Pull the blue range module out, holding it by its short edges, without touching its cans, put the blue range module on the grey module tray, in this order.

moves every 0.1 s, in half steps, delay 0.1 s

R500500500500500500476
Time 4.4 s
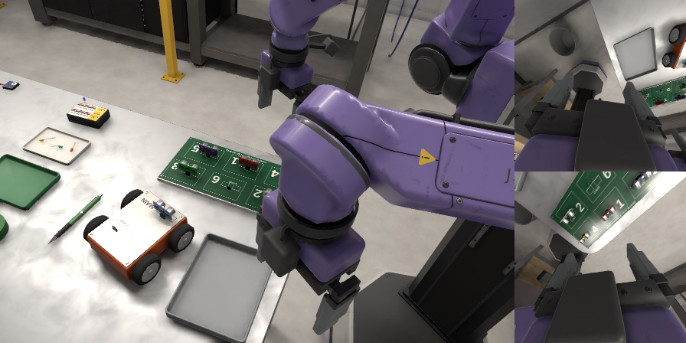C546 R520619408500600500443500582094e586516388 L518601307500600500443500582094e601551292

R491498492500498500500
R476496481500496500500
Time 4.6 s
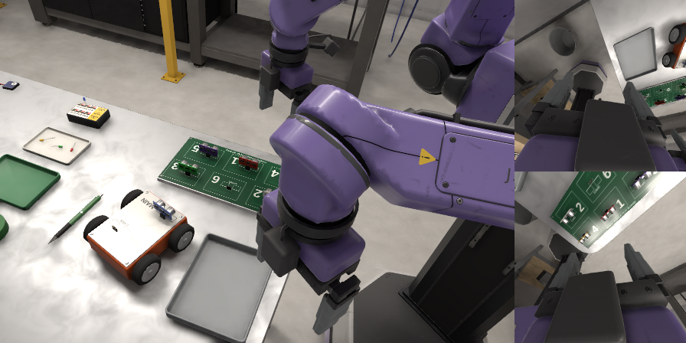C546 R520619408500600500443500582070e586516388 L518601307500600500443500582094e601551292

R453492461500492500500
R427488440500490500500
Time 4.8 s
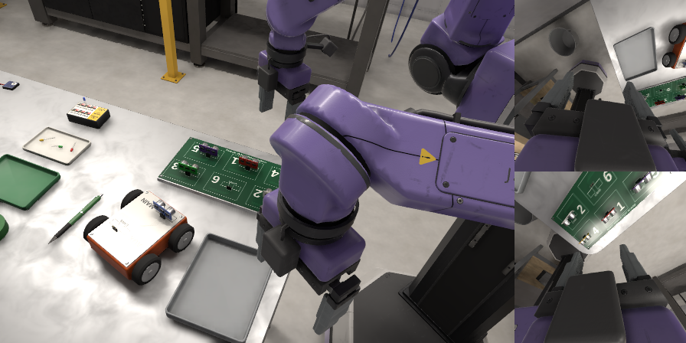C546 R517618405500600500442500581070e584516388 L518601307500600500443500582094e601551292

R404486423500486500500
R391486410500484500500e427524478
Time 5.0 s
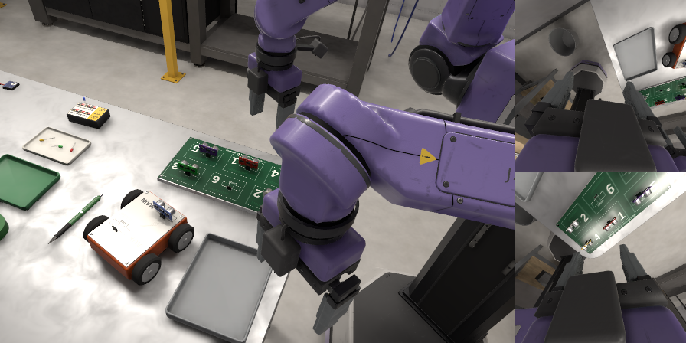C546 R508617398500600500438500578070e580517387 L518601307500600500443500582094e601551292

R383488404500482500500e420532474
R382490401498482501500e416538476
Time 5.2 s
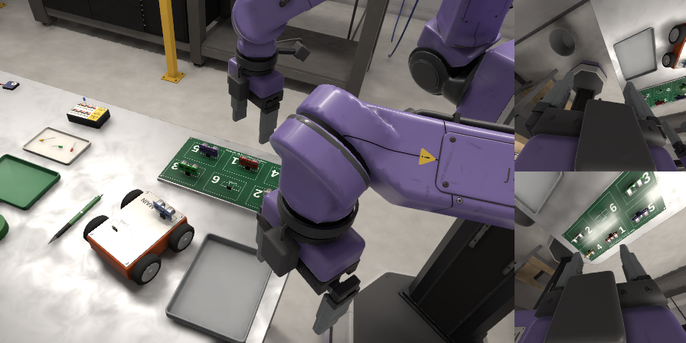C546 R499616391501600501434500575070e574519385 L518601307500600500443500582094e601551292

R379494399498482501500e410544478
R379500399498480501500e407552481
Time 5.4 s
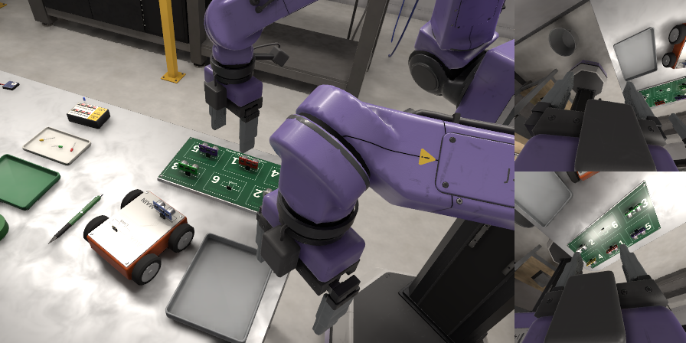C546 R493615385501600500432500573070e567523383 L518601307500600500443500582094e601551292

R377508400499480503500
R380520401499480503500
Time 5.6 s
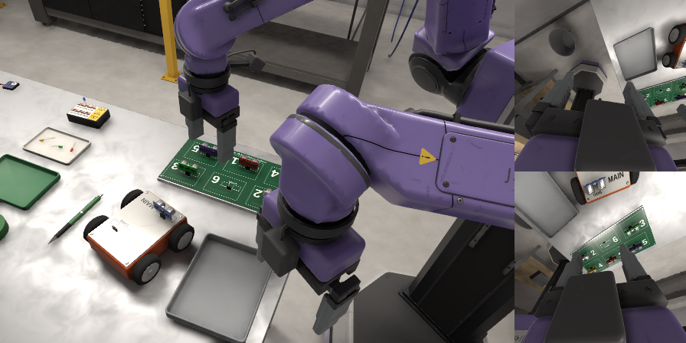C546 R483616377501600500428501569070e560527381 L518601307500600500443500582094e601551292

R392534412499482503500
R410546427499484503500
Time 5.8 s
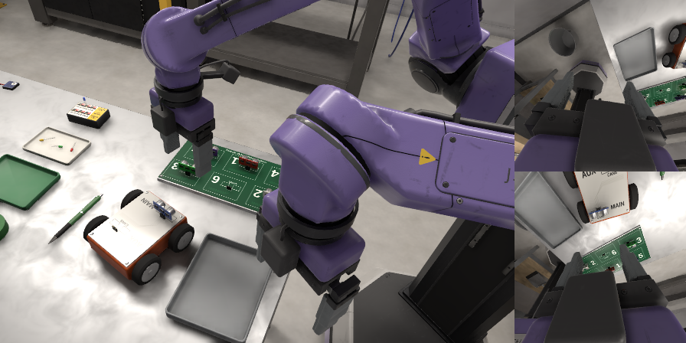C546 R474618370501600500424500565070e552533380 L518601307500600500443500582094e601551292

R436552448499488503500
R459550467499492503500
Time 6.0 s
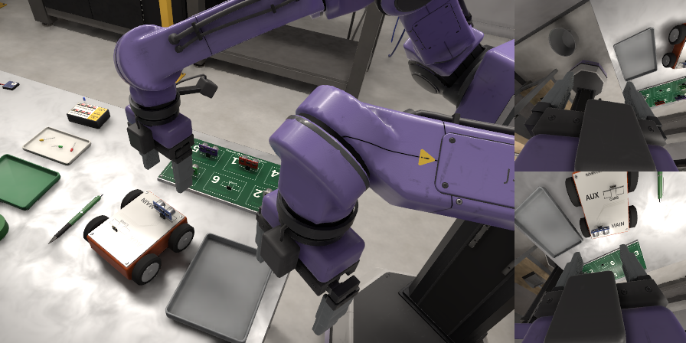C546 R468622365501600500422500562070e546539379 L518601307500600500443500582094e601551292

R480538484
hold
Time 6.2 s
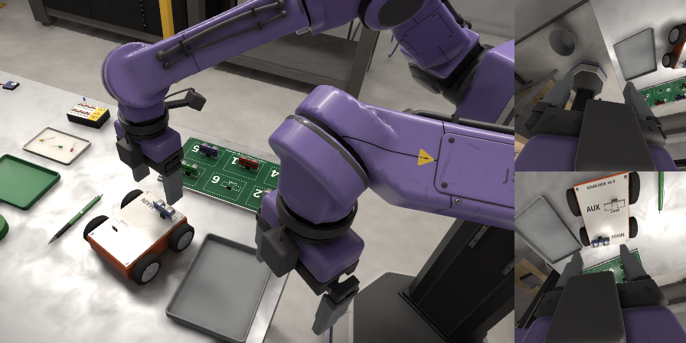C546 R466625363501600500421500561070e543542379 L518601307500600500443500582094e601551292

R497510499500498500500
hold
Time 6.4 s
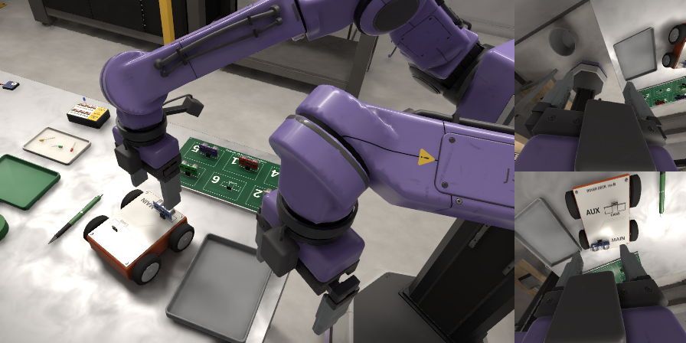C546 R466626363500600500421500561070e543543379 L518601307500600500443500582094e601551292

hold
hold
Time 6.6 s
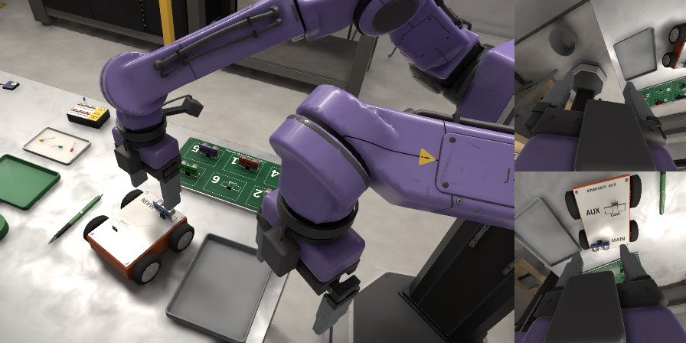C546 R466627363501600500420500561070e543543379 L518601307500600500443500582094e601551292

R499502498
R499510498
R501520496
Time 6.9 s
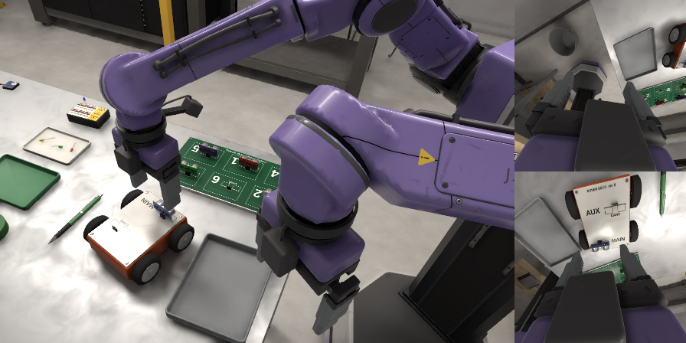C546 R466627363501600500420500561070e543543379 L518601307500600500443500582094e601551292

R501540496
R501554497500500500495e493522485
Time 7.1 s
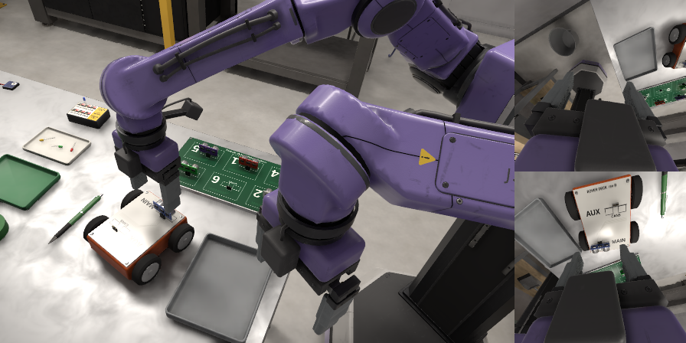C546 R466629362501600500420500561070e542544378 L518601307500600500443500582094e601551292

R499560498
R500556500501500502495
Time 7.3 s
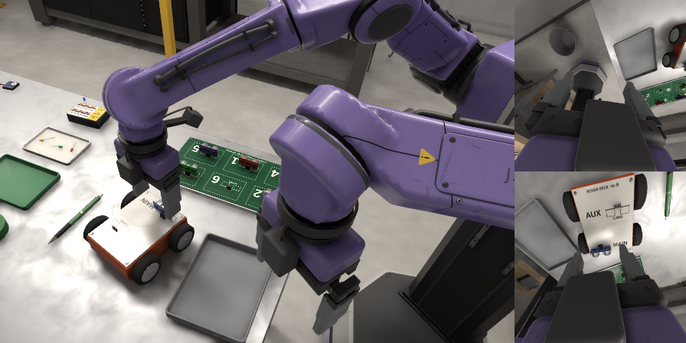C546 R466634362501600500420500561065e541546377 L518601307500600500443500582094e601551292

R500546500501500502495
R502534499500500500495
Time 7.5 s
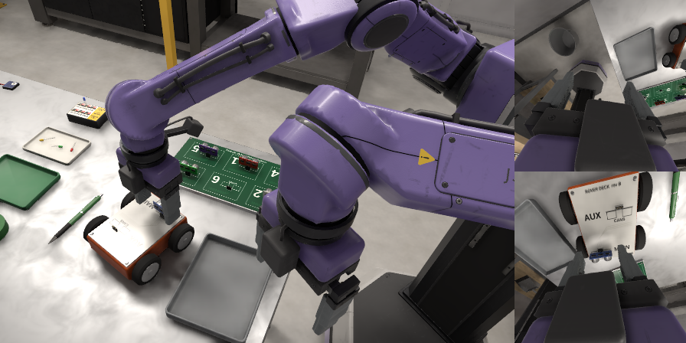C546 R465638362500600500420500560060e540548376 L518601307500600500443500582094e601551292

R500520500
R500510500
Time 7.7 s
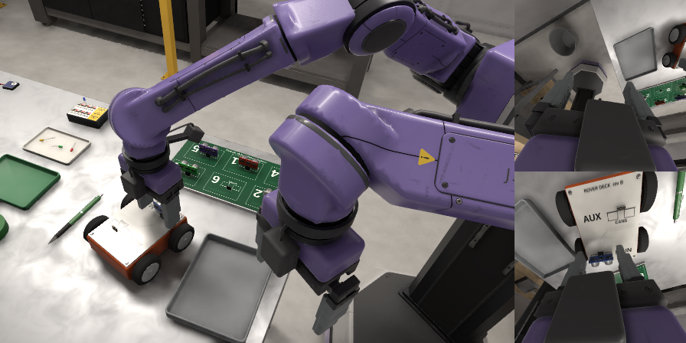C546 R466640362500600500420500561058e540549376 L518601307500600500443500582094e601551292

hold
hold
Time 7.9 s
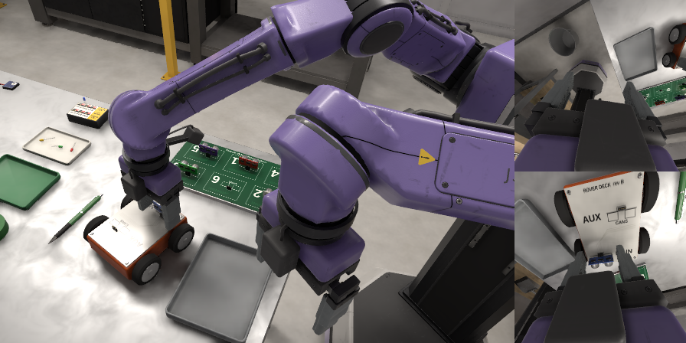C546 R465641362501600500420500561058e540549376 L518601307500600500443500582094e601551292

R500500500500500500495
hold
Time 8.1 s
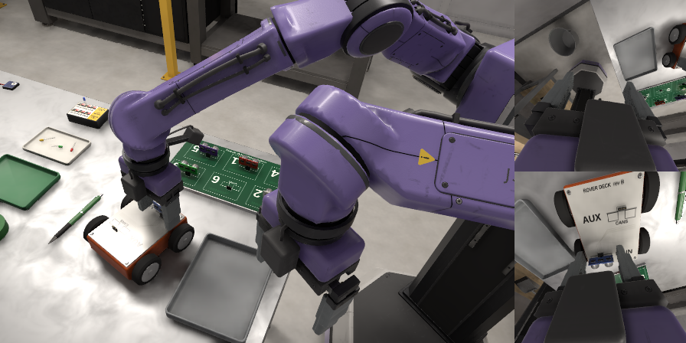C546 R466641362501600500420500560053e540549376 L518601307500600500443500582094e601551292

R500500500500500500495
hold
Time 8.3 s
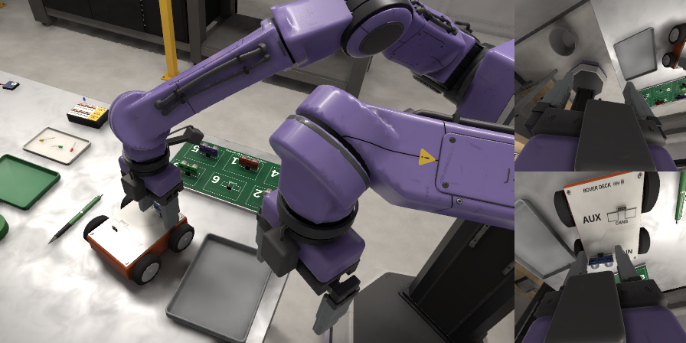C546 R465641362501600500420500561048e540549376 L518601307500600500443500582094e601551292

R502500499501500502495
hold
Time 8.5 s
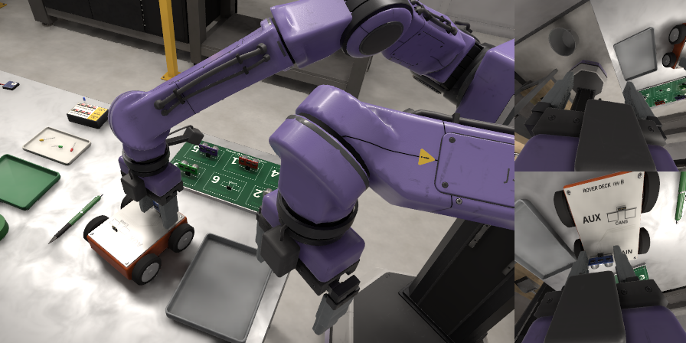C546 R466641362501600500420500560045e540549376 L518601307500600500443500582094e601551292

R500498500500500500495
hold
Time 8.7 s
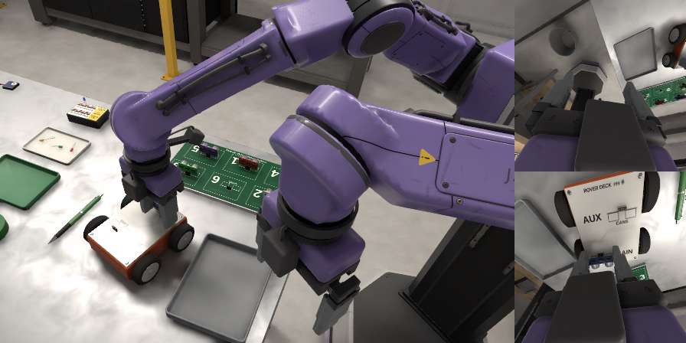C546 R466641362500600500420500560044e540549376 L518601307500600500443500582094e601551292

R500498500500500500495
hold
